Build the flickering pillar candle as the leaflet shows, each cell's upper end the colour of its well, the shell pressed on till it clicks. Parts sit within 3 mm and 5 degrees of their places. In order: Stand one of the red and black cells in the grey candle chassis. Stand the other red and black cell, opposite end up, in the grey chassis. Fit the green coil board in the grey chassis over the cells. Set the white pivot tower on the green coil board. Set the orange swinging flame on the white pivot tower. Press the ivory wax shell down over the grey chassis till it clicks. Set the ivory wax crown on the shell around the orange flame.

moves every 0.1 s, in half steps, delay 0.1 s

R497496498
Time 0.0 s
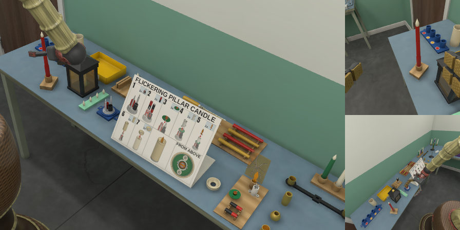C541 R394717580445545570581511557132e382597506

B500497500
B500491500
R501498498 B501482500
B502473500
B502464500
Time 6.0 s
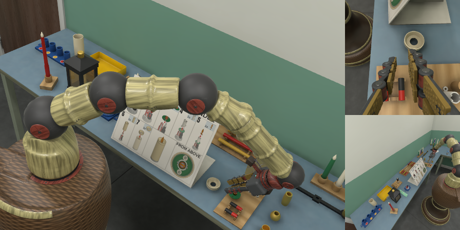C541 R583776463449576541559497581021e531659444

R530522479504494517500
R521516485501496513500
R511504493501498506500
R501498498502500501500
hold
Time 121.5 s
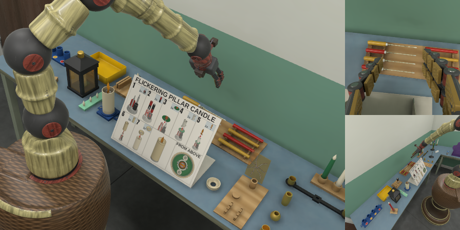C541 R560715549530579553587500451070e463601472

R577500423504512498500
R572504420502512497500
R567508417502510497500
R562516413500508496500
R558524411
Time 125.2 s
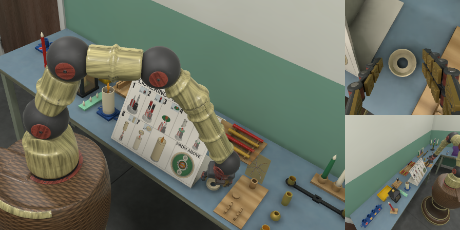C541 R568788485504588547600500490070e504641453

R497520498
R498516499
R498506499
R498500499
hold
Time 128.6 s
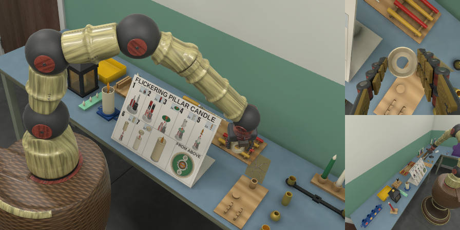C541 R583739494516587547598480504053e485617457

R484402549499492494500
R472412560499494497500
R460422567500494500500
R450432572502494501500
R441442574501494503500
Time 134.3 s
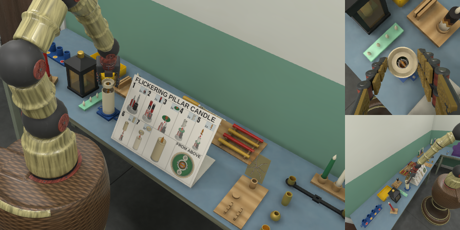C541 R453754582492589546599500517053e437610487

R500526496
R502520497
R501512498
R501504498
hold
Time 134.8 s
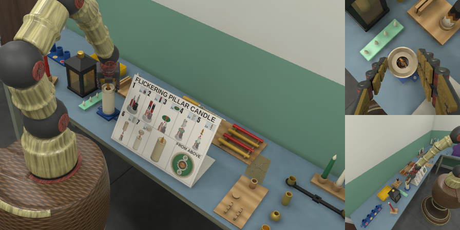C541 R453758582492589546599500517053e438614489

hold
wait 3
R501498498500500500515
hold
hold
hold
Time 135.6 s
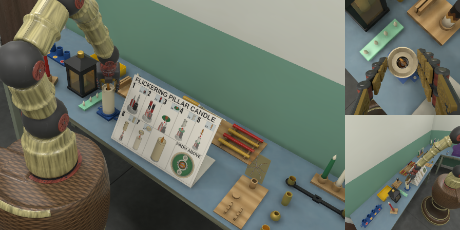C541 R453758582493589546599500517054e438614489

hold
hold
hold
hold
R502484489
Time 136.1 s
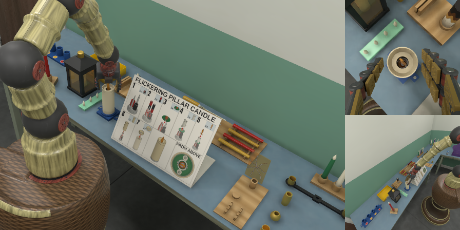C541 R453758582493589546599500517068e438614489

R504462479
R505432473500500500517
R505408470
R505400473
R506406480
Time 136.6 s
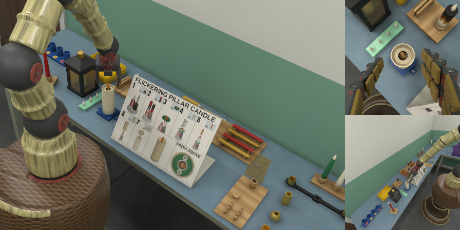C541 R454738575493588546599499516068e435601478

R504422486
R504442490
R502464494
hold
hold
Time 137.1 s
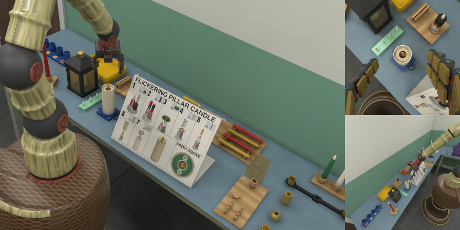C541 R455728574493589545599500517085e433593472

hold
Re491526477
hold
hold
hold
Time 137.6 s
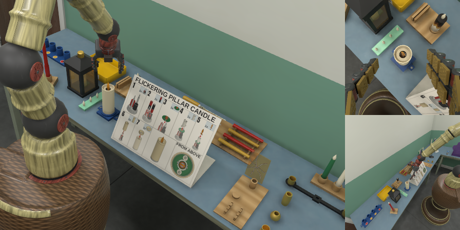C541 R455728574493589545599500517085e433593472

hold
hold
hold
hold
hold
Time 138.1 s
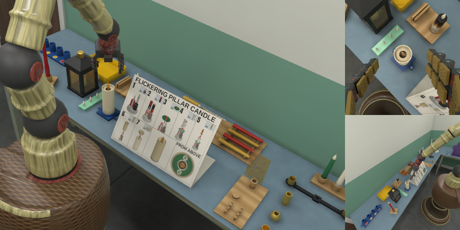C541 R455728574493589545599500517085e433593472

done
